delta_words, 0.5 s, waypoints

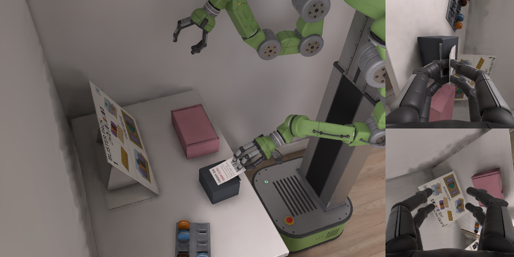R -29 819 1228, -59 80 -11, 81 58 -11, 65, tips 18 -41 147, 18 41 146, -18 41 146, -18 -40 147. L 166 1089 858, -83 43 -35, -39 -90 -17, 0, tips 19 5 145, 18 -5 145, -18 -4 145, -18 6 145. Base. Camera 1192, 0 72 69, 100 0 0

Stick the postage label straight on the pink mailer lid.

R right 0 close 1t500500500i500500500m500500500r500500500 L right 11 up 70 away 4 tipaway 0 open 1t500474483i500536473m500535473r500465475 B500500500
